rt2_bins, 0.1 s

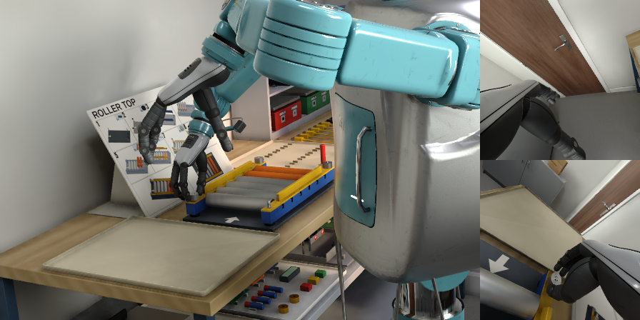R 341 -555 69, 1 0 -100, 79 61 0, 28, tips 15 25 124, 21 69 126, 4 69 125. L 412 89 336, 0 0 -100, -100 0 0, 96, tips 15 12 123, 21 -106 124, 4 -106 125. Base. Camera 537 1235 623, -17 -95 -26, -98 19 -8

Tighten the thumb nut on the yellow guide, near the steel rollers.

0 128 128 128 128 127 169 179 128 128 128 128 128 128 128 128 128 128 128 128 128 128 128 0 128 128 128 128 128 128 128 128 128 128 128 128
